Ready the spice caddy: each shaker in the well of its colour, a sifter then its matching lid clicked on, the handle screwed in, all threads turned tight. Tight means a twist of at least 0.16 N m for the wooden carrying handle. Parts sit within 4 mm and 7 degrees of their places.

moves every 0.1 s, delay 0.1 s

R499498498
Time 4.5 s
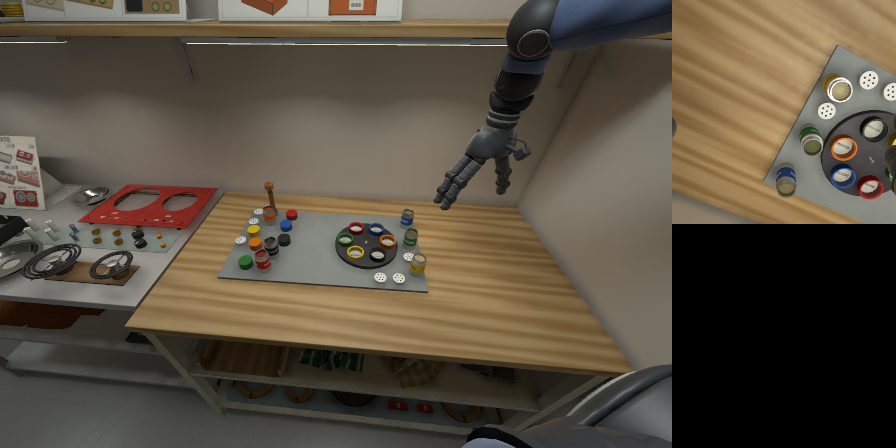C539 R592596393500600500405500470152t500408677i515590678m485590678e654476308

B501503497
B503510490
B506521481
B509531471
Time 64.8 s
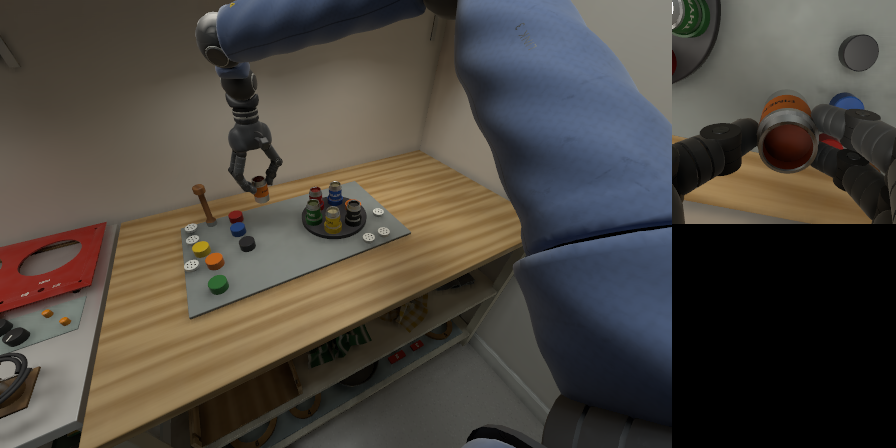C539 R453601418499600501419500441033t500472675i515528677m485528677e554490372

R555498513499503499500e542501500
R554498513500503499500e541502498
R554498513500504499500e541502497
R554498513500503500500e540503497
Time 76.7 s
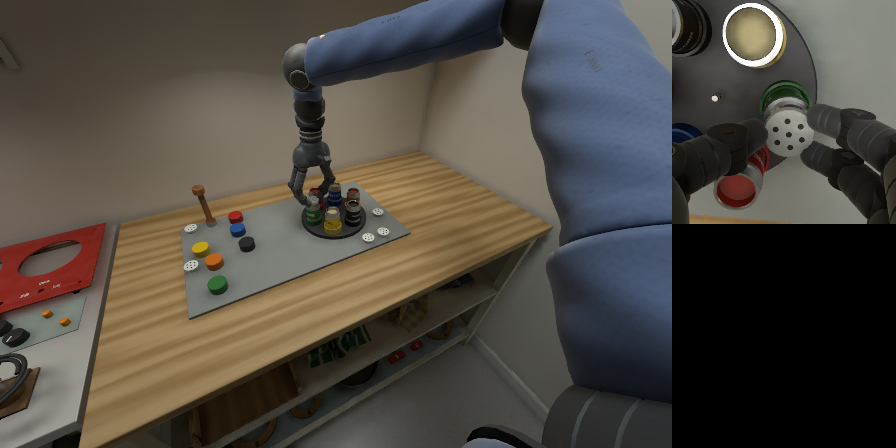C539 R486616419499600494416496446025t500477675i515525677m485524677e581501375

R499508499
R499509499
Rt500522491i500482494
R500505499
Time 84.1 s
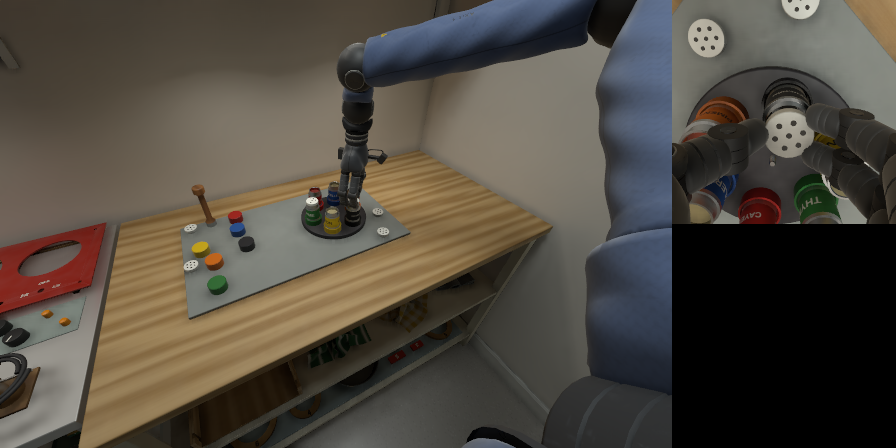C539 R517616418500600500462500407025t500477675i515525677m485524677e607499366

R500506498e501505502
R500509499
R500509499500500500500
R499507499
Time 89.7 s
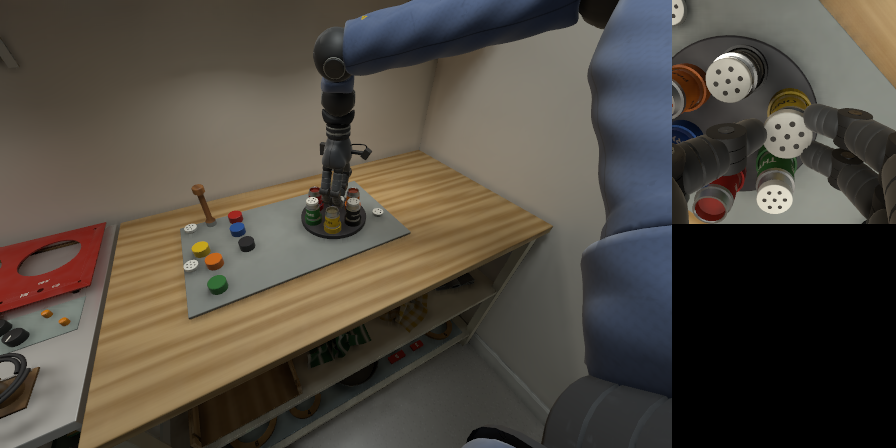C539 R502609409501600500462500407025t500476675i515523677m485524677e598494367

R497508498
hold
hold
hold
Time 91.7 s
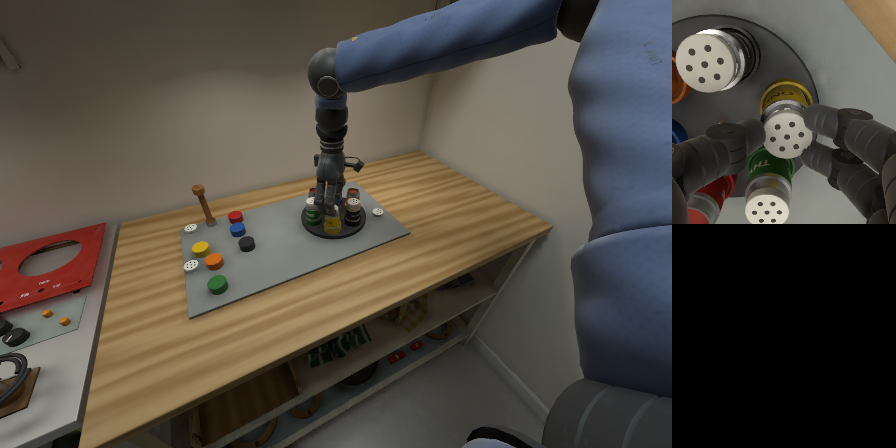C539 R501616409500600500462500407025t500476675i515523676m485523677e597497369

R500499499t500516494i500487496m500486496
R499498499t500506498i500496499m500495499
R499497499t500499500i500501500m500501500
R499495499t500498500i500502500m500502500
R501487499t500497500i500503500m500503500
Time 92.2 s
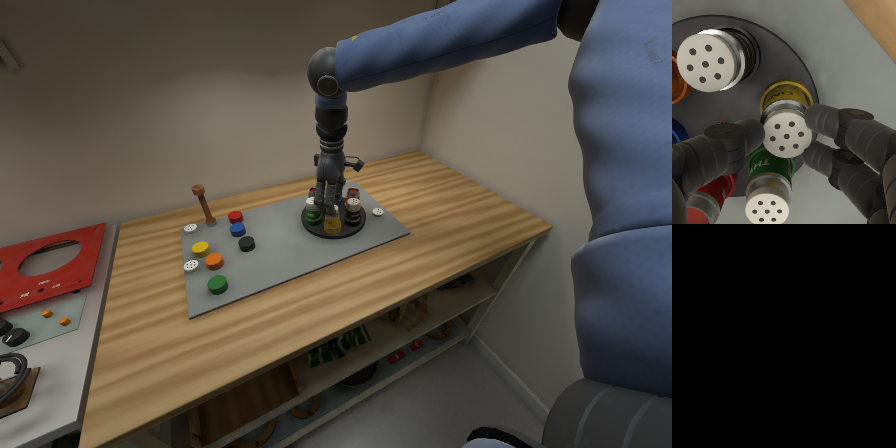C539 R501616409500600500462500407029t500473676i515525677m485525678e597497369

R504480500t500496500i500504500m500504500
R515478508500498500500t500487500i500513500m500513500
R528482516500495500500t500486501i500514501m500514500
R538490522500493500500i500512501e523499491
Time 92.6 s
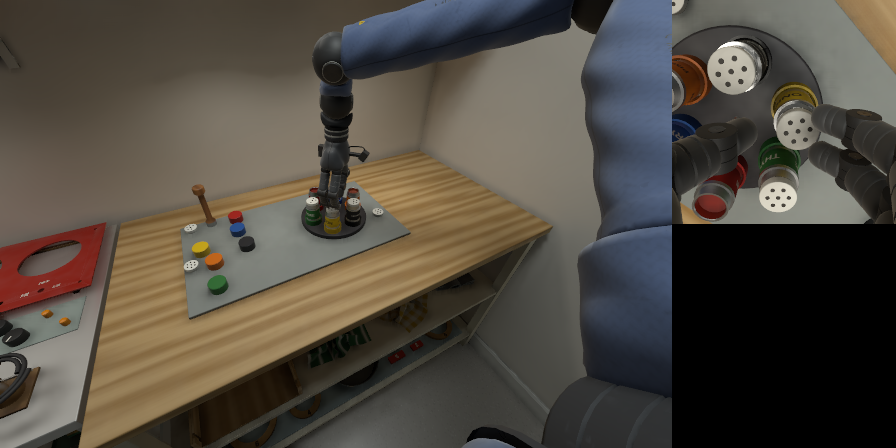C539 R507608413500600500465500406049t500463676i515535677m485536678e602495366

R543496525500492500500e524502491
R544500526501491499500t500498500e522504492
R544502525501491499500e521507494
R542505524501491499500t500499500i500501500e519507495
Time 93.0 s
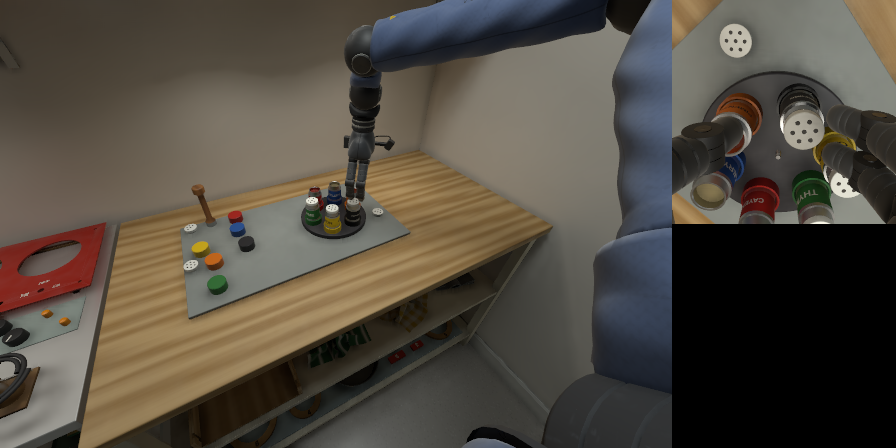C539 R525608423499600500477500403060t500458676i515541678m485541678e612495362

R540511523501491500500e516510497
R530525517501491500500
R519537511501492499500
R509540504500493499500
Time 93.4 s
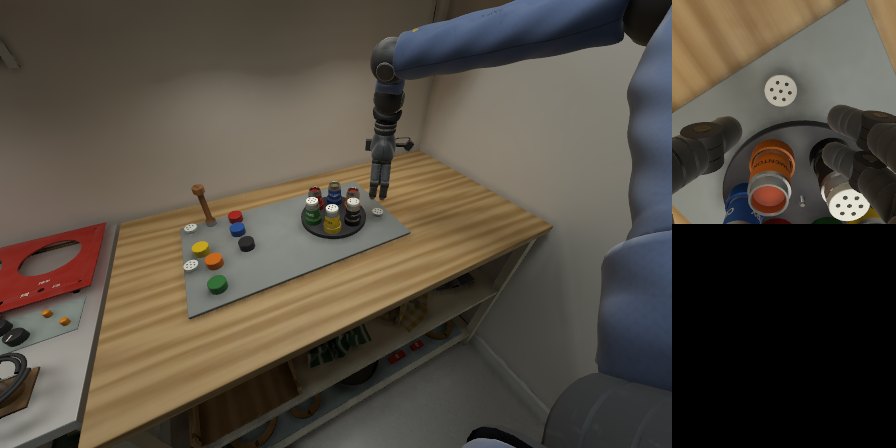C539 R538618432499600500490500401061t500457676i515541678m485541678e617501362

R502535500500494500500e505531512
R499524498501497500500e507528509
R500517498501499500500
R499507498501499500500
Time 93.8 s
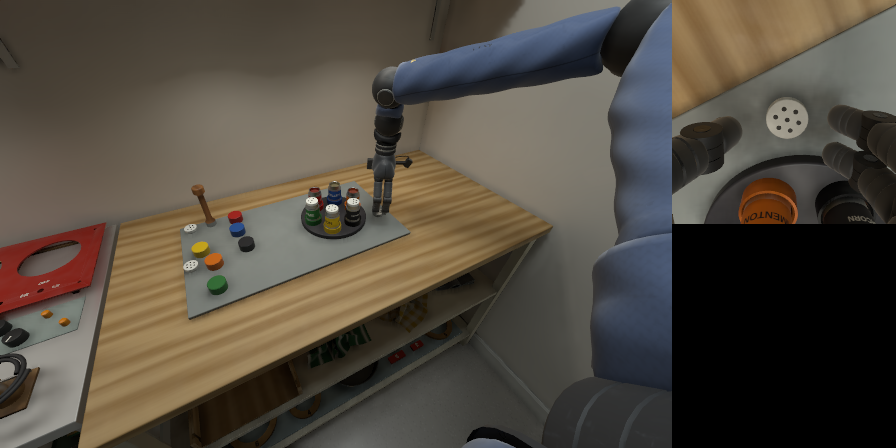C539 R539630432500600500496500400061t500457676i515541678m485541678e619510365

hold
R499498499
hold
R500500499t500504500i500496500m500496500
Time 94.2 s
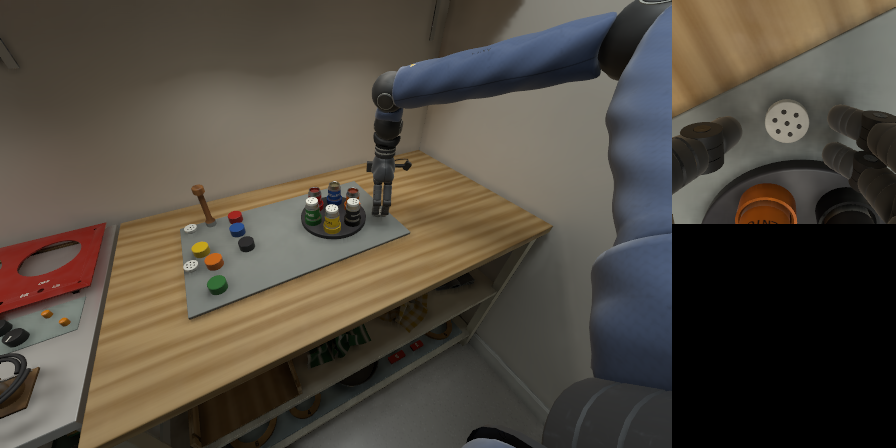C539 R539631432500600500496500400061t500457676i515541678m485541678e619510366

R500503499t500512500i500488500m500489500
R499507499t500512500m500489500
R499510499t500512500i500488500m500489500
R499510499t500511500i500488500m500489500
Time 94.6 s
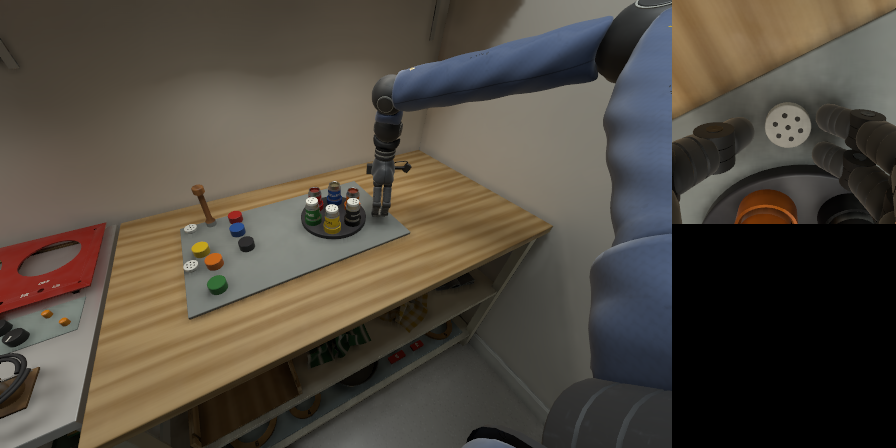C539 R539634432500600500496500400038t500469677i515530678m485530678e619512366

R500508498t500503500i500498500m500498500
R500504498t500511497i500492498m500492498
Rt500519493i500486495m500486496
R499501499t500525490i500481494m500481494
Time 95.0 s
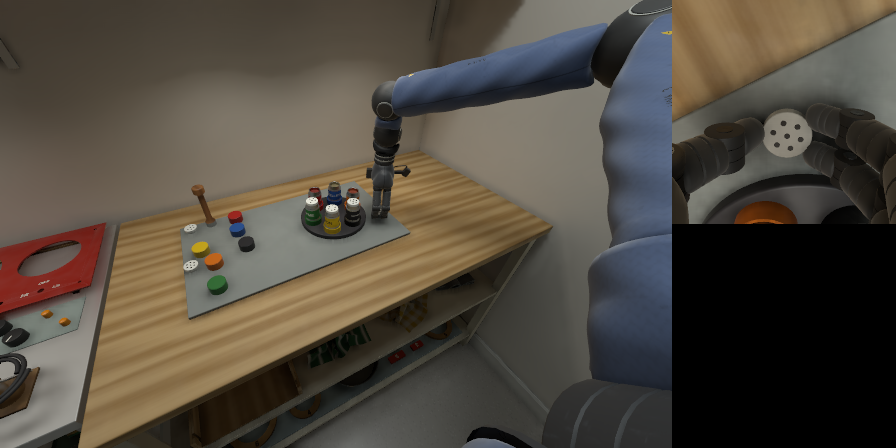C539 R539637432500600500496500400026t500475676i515524677m485525677e619513367

Rt500523490m500483494
Rt500524490i500482494m500482494
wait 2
R499492498
R499482498
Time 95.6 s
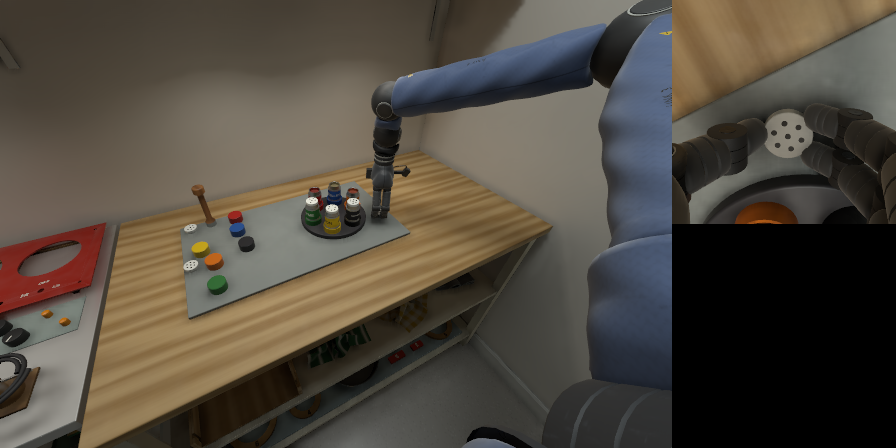C539 R539636432500600500496500400025t500476676i515523677m485524677e619513367

R496468499e497486496
R493458500e494480495
R487452501e488478497
R482454503e483480500
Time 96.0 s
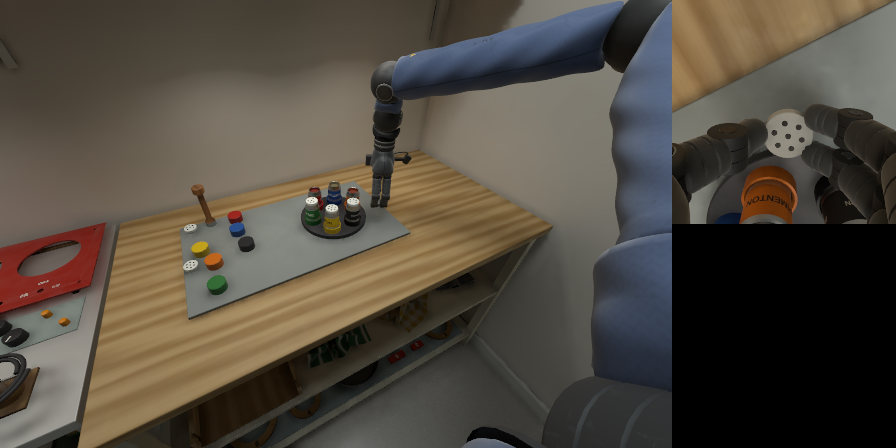C539 R536621432499600500496500400025t500476676i515524677m485524677e617505364

R473463505
R465474506
R463487506
R466497505
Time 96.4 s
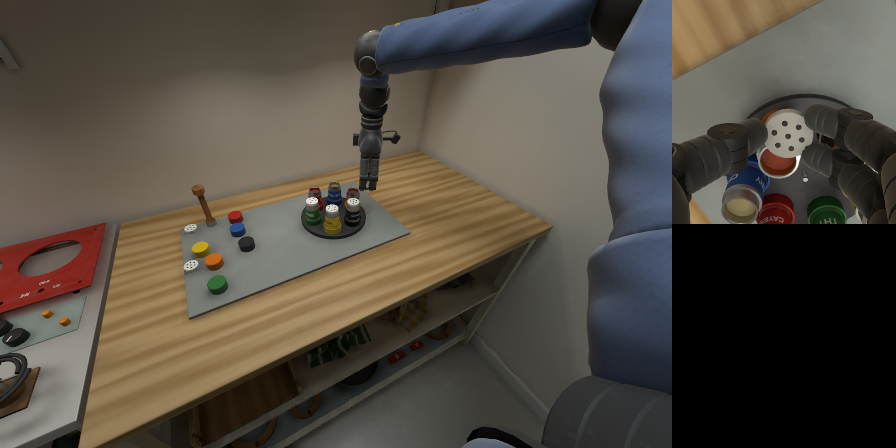C539 R522610435500600500496500400025t500477676i515524677m485524677e606500367

R478505503
R488508500
R495504499
R498500499
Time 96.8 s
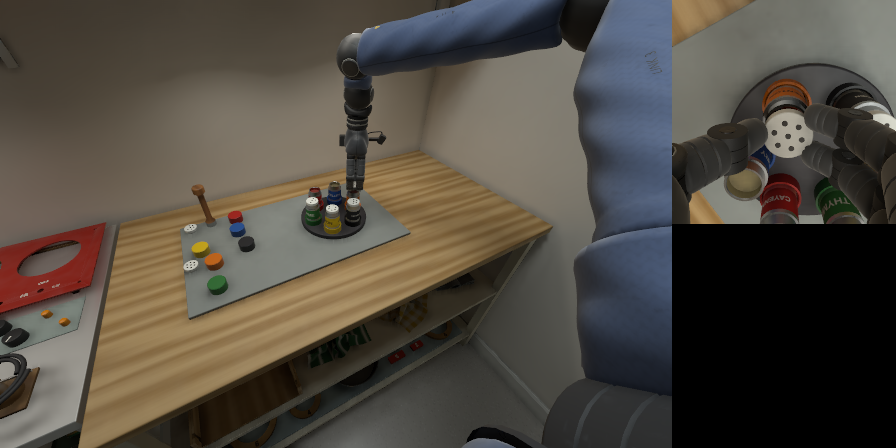C539 R518613436500600500496500400025t500477676i515524677m485524677e601501369

hold
hold
R499501499
R500504499
R500506498
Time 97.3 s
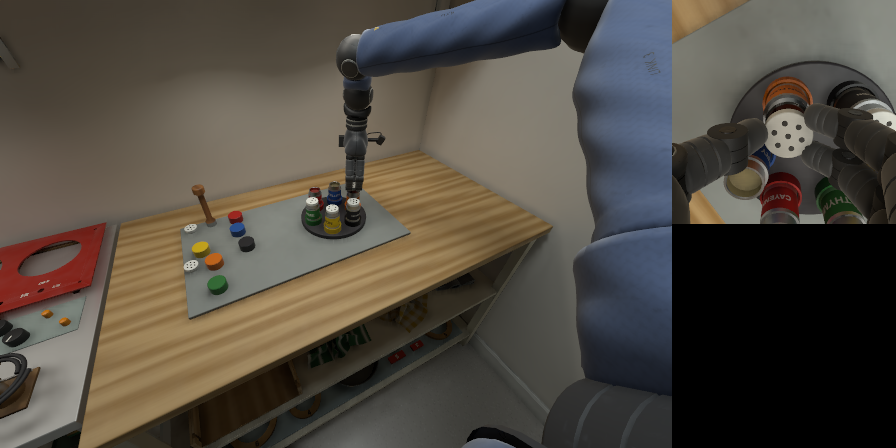C539 R517613436500600500496500400025t500477676i515524677m485524677e601502370

R500506498e498503502
R499506498
R499506498
R499507499
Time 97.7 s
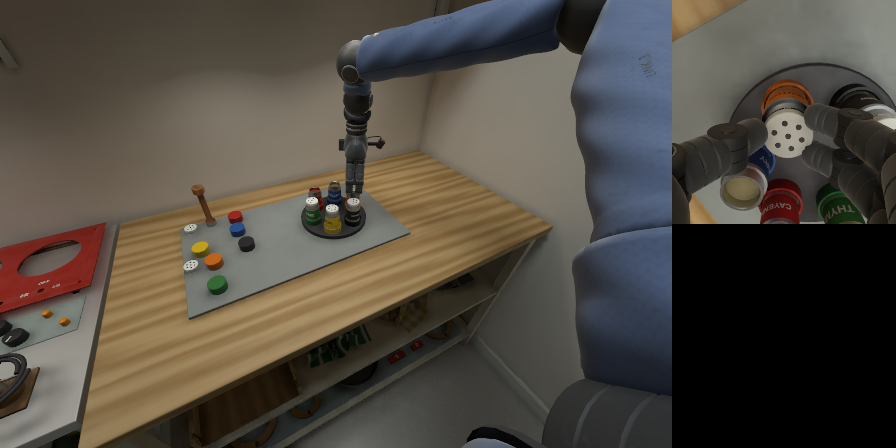C539 R518616436500600500496500400025t500476676i515524677m485524677e601502370

R500509499
R500509499
R500507499
R500503499
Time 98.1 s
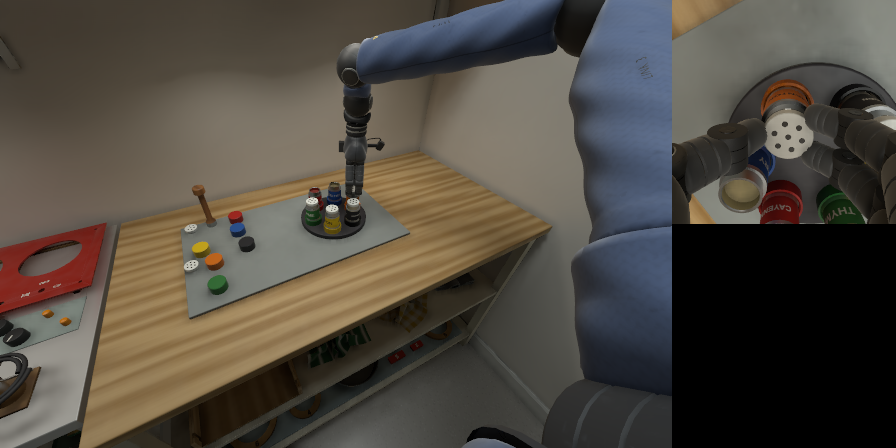C539 R517617437500600500496500400024t500477675i515524677m485524677e600503371

R500499499
R500499498
hold
hold
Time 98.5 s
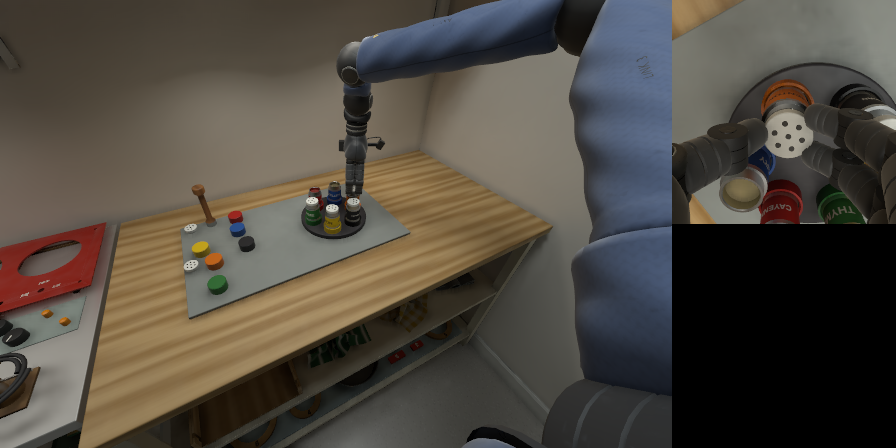C539 R518616436500600500496500400025t500477675i515524677m485524677e601502370

hold
R499498499t500512496i500491497m500491497
Rt500501500i500499500m500499500
R499497499t500499500i500501500m500501500
R499494498t500497500i500502500m500503500
R499487498t500497500i500503500m500503500
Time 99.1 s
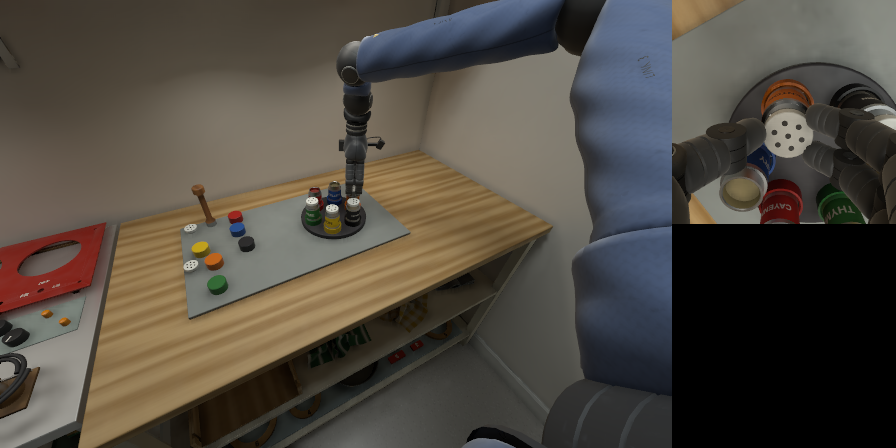C539 R518616436500600500496500400028t500474676i515525678m485526678e601502370

R495479496t500492500i500508500m500508500
R481477488500498500500t500485500i500515500m500514500
R466480480500495499500t500486500e479488501
R455488474500492499500i500509500m500508500e472490504
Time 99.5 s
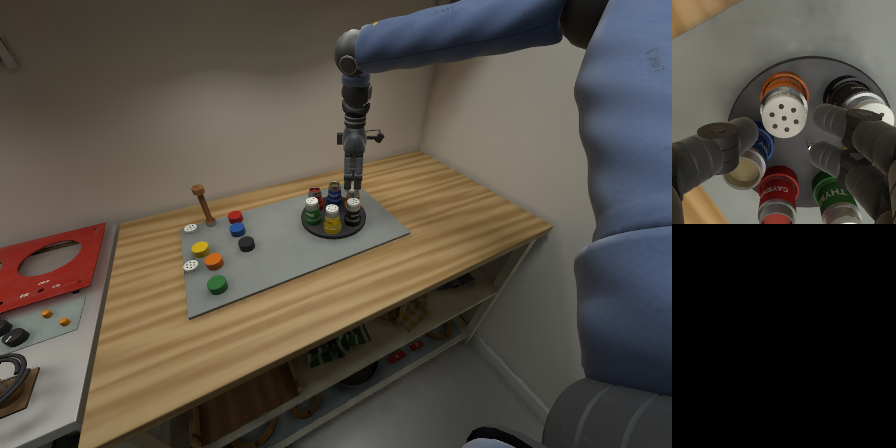C539 R513608433499600500498500400049t500464676i515535678m485536678e597498369

R451495472500492500500e471494506
R452499472500492500500e471498507
R452500471500492500500e469499507
R452502472499491500500e468500507
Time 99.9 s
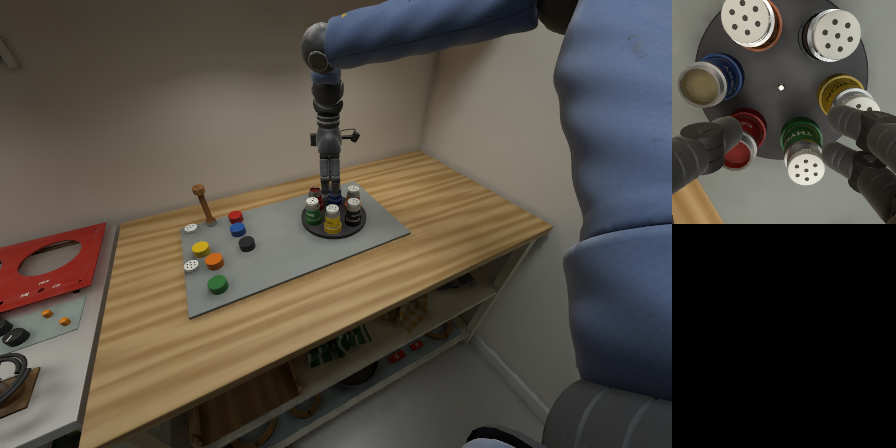C539 R494607422501600501510501400060t500458676i515541678m485540678e585494371

R451503471499491501500e467501507
R451505471500492501500e466503507
R452507472500492501500e465504507
R452509472500492501500e463506507
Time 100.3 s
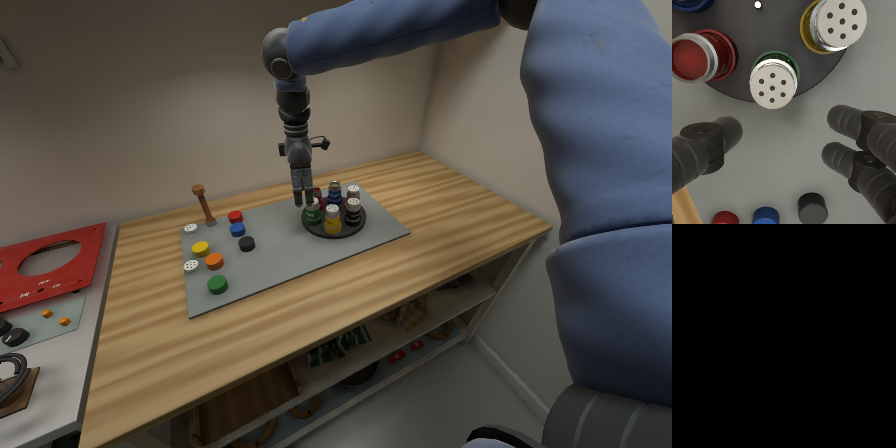C539 R471609410500600500523500403060t500458676i515541678m485541678e570494373

R452510472500492500500e461506506
R452510472500492500500e461507504
R452509472500491501500e460506503
R453510472500491501500e460507502
